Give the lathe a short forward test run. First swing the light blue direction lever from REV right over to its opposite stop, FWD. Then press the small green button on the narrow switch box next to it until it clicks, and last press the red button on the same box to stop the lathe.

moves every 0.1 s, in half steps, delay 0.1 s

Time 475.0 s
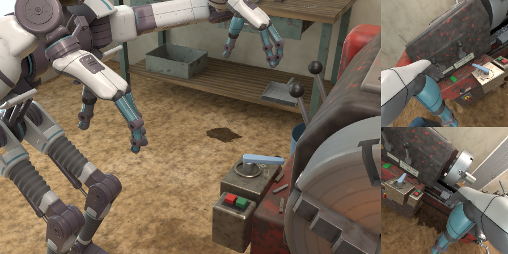C530 R459604431501600500586499450119t521486652i530630654m506630655e346605396 L541604530500600500414500551119t522514652i530370654m506370654e529597648

hold
Rt509505502i500504498m500501500
Rt546532501i502518492m500511498
Rt572569484i504529484m500528494
Rt563600459i506536476m500542485
Rt515607442i506531473m501545475
Rt480579453i504520481m501530478
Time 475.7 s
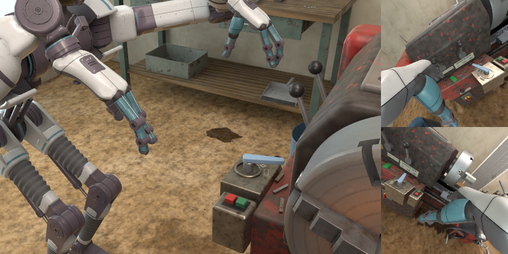C530 R459604431501600500586499450076t601567628i535662635m506666645e346605396 L541604530500600500414500551119t522514652i530370654m506370654e529597648

Rt477539476i501505494m501511490
Ri499499501m500498501
Rt496491509i492472521m499472519
Rt490473516i489431531m499408519
Rt477456514i491404523m501378476
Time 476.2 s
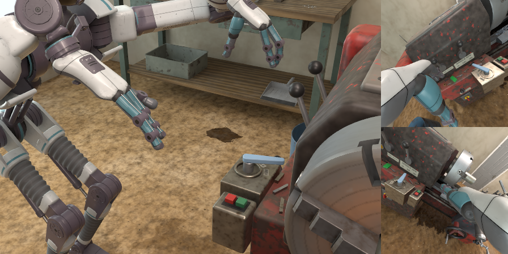C530 R459604431501600500586499450021t576620600i532655640m506669642e346605396 L541604530500600500414500551119t522514652i530370654m506370654e529597648

Rt463446500i496424507m503406448
Rt464455491m502459449
Rm501492478
Rt488488494i501495499m501498492
Rt495498496i501495499m500500495
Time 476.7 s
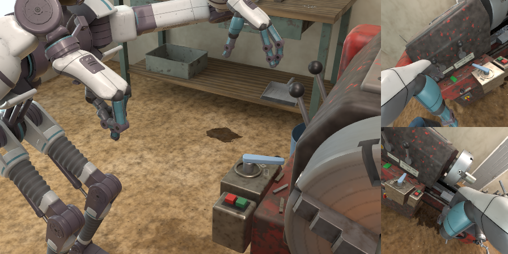C530 R459604431501600500586499450000t536557606i525566656m508555598e346605396 L541604530500600500414500551119t522514652i530370654m506370654e529597648

R514506504501498497500t498500498i500496499
R535514511502494495500t498500498i500497499m500500498
R559526518502492495500
R578534524502492492500
R589542527502492492500
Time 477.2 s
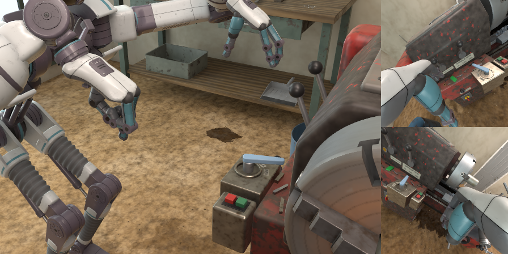C530 R467608434504600501588497453000t529555600i526560654m508555593e354608395 L541604530500600500414500551119t522514652i530370654m506370654e529597648

R595548529502492492500i500499500
R595552529502492490500
R596552528502492490500
R596554528502492490500
R598554527502492490500e564534509
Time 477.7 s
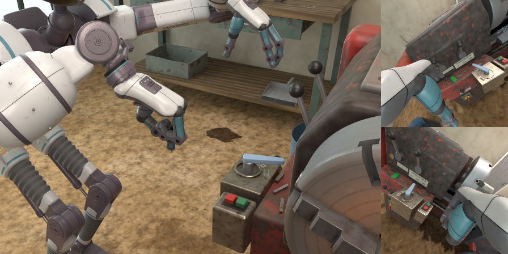C530 R492620441510599504591492460000t529555600i526560654m508554593e374618396 L541604530500600500414500551119t522514652i530370654m506370654e529597648

R597556525503492489500
R595554526503492489500
R595556526502492490500
R595556526502492490500
R597556525502492490500
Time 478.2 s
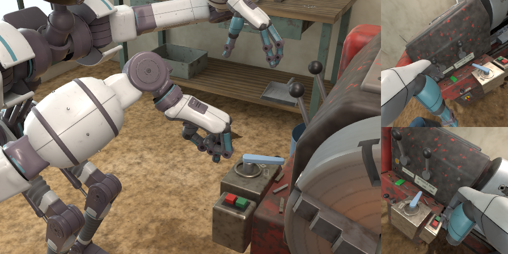C530 R518634448516598507593487466000t529555600i526560654m508554593e391627400 L541604530500600500414500551119t522514652i530370654m506370654e529597648

R596556528502492487500
R594554532502492487500
R590550534502492490500
R578540536501494493500
R560528541
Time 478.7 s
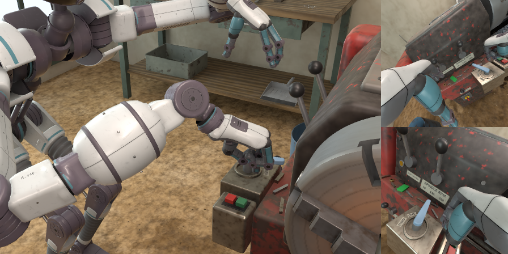C530 R542647456522597511594481473000t529555600i526560654m508554593e408636408 L541604530500600500414500551119t522514652i530370654m506370654e529597648

R544514545500500496500
R533504546
R526500549
R517498554
R508498562
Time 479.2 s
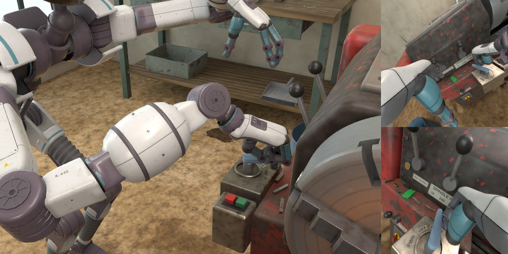C530 R551650466524596511594480473000t529555600i526560654m508554593e417638412 L541604530500600500414500551119t522514652i530370654m506370654e529597648

R498498564
R486500564
R475500556
R467500549
R463500542
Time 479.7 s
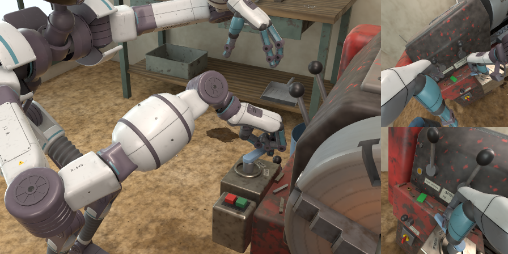C530 R549650483525596511594479473000t529555600i526561654m508554593e423640416 L541604530500600500414500551119t522514652i530370654m506370654e529597648

R464500530
R467500520
R485492506
R504484491
R511474469
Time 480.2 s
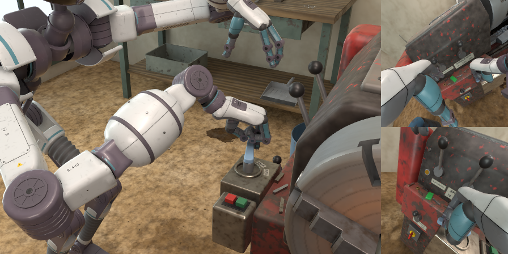C530 R543649488525596511594479473000t529555600i525562654m508554593e422639416 L541604530500600500414500551119t522514652i530370654m506370654e529597648

R505470445i500498499
R492476425i500499500
R481486413
R472492409
R465498408
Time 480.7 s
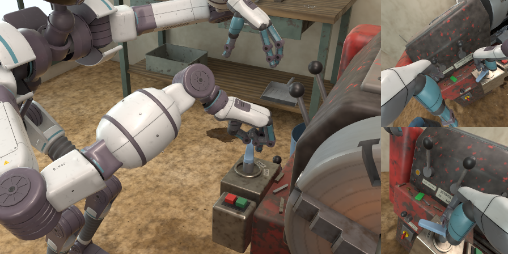C530 R541644472524596511594479474000t529555600i526559654m508554593e411635409 L541604530500600500414500551119t522514652i530370654m506370654e529597649

R461506410
R459510411
R460512417
R463518427
R469520442
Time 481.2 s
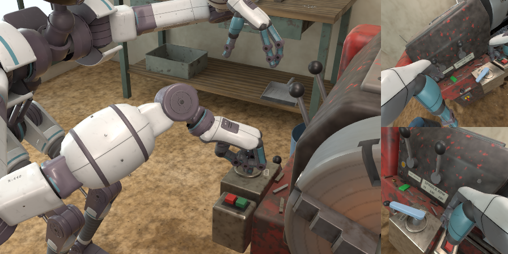C530 R531645449525596511594479474000t529555600i526559654m508554593e392634402 L541604530500600500414500551119t522514652i530370654m506370654e529597648

R478516455
R489512472
R496506488
R499502498
hold
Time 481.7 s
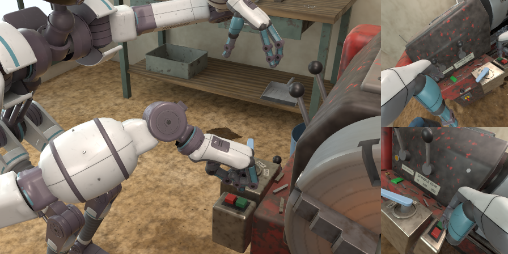C530 R527649441525596511594479474000t529555600i526559654m508554593e385634400 L541604530500600500414500551119t522514652i530370654m506370654e529597648

hold
R499510498
R500528496
R500538496
R500538500
R500530500
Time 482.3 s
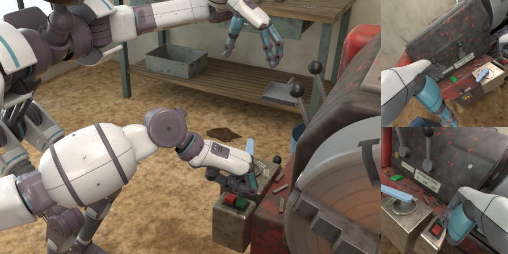C530 R527653440524596511594479474000t529555600i526559654m508554593e384636401 L541604530500600500414500551119t522514652i530370654m506370654e529597648

R500526500
R500526500
R500528500
hold
hold
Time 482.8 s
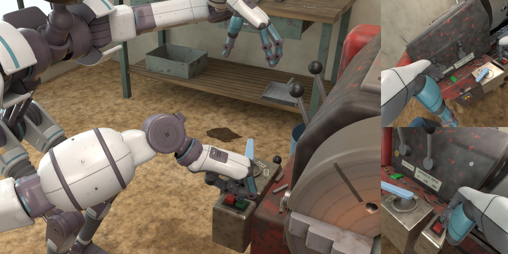C530 R527655440526596511594477474000t529555600i526560654m508554593e383638401 L540604530500600500414500551119t522514652i530370654m506370654e529597648

hold
hold
hold
R502502499i500499500
R500480500
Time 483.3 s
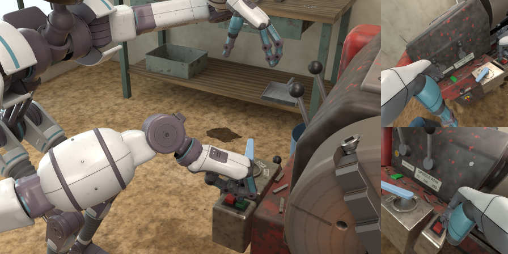C530 R527655440526596511594477474000t529555600i526560654m508554593e383638401 L540604530500600500414500551119t522514652i530370654m506370654e529597648

R492468506
R476472515
R467488520
R470506516i500499500
R482524509i500499500
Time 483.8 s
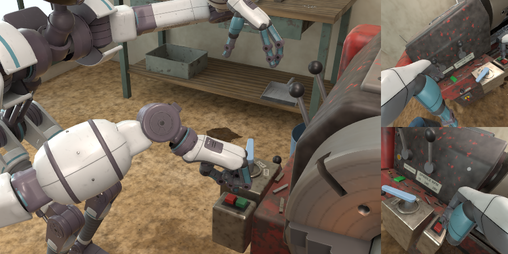C530 R522650443525596511594479473000t529555600i526560654m508554593e381635400 L541603530500600500414500551119t522514652i530370654m506370654e529597648

R495530503i500499500
R501528502i500499500
R500520500i500499500
R498516501
R500510500
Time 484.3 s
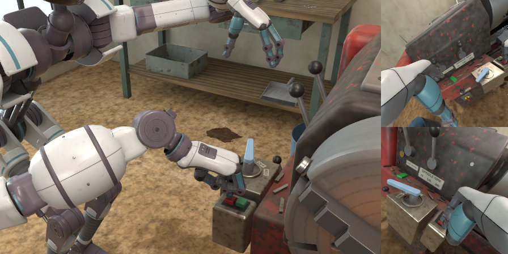C530 R521655444525596511594478474000t529555600i526560654m508554593e379637400 L541604530500600500414500551119t522514652i530370654m506370654e529597648

R500494500i500499500
R496472500
R481446499
R468426499
R448418496
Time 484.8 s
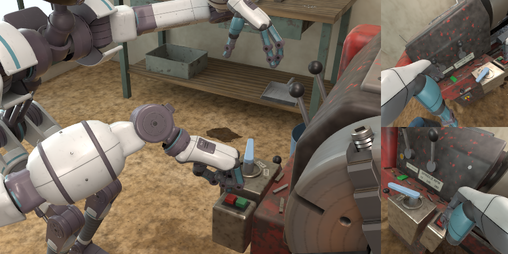C530 R518648444525596511594479473000t529555600i526560654m508554593e378633399 L541604530500600500414500551119t522514652i530370654m506370654e529597648

R433424497
R424436497
R422448498
R433462497
R447472499
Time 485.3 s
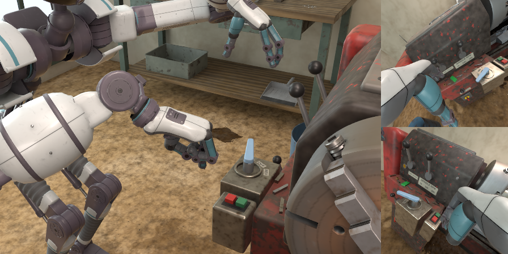C530 R501631443525596510594478473000t529555600i526560654m508554593e363624396 L541604530500600500414500551119t522514652i530370654m506370654e529597648

R470486500
hold
hold
hold
hold
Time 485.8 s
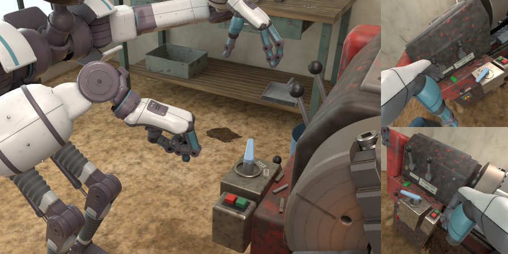C530 R495629443525596511594479474000t529555600i526560654m508554593e360623396 L541604530500600500414500551119t522514652i530370654m506370654e529597648

R500500500t500501504i499506502m500500502
Rt499495527i498522505m499503519
Rt495471549i500548504m498517543
Rt493442547i501554500m497555556
Rt494443527i504546495m498569541
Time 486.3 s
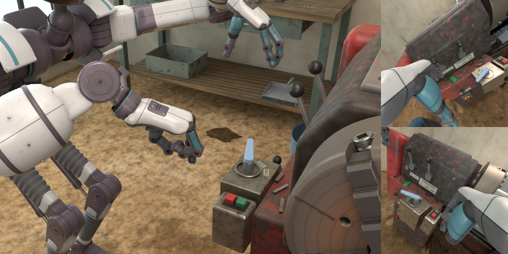C530 R495629443524596511594479474016t526541638i524593659m507562625e360623396 L541604530500600500414500551119t522514652i530370654m506370654e529597648

Rt497460506i505525495m499557517
Rt499481498i504512497
Rt500491498m500510499
Rt500496499
hold
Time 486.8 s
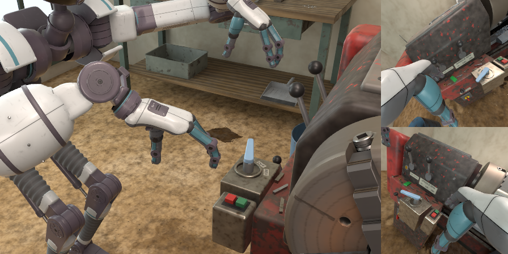C530 R495629443524596511594479474119t522487652i530630654m505629654e360623396 L541604530500600500414500551119t522514652i530370654m506370654e529597648

hold
hold
hold
hold
hold
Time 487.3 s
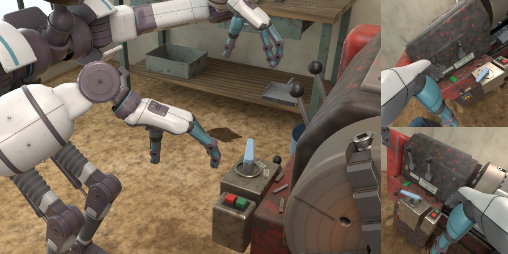C530 R495629443524596511594479474119t522486652i530630654m505630654e360623396 L541604530500600500414500551119t522514652i530370654m506370654e529597648

hold
hold
hold
hold
hold
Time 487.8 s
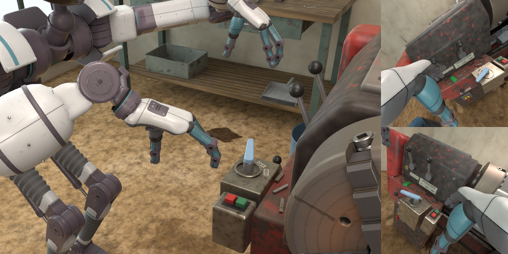C530 R495629443524596511594479474119t522486652i530630654m505630654e360623396 L541604530500600500414500551119t522514652i530370654m506370654e529597648

done
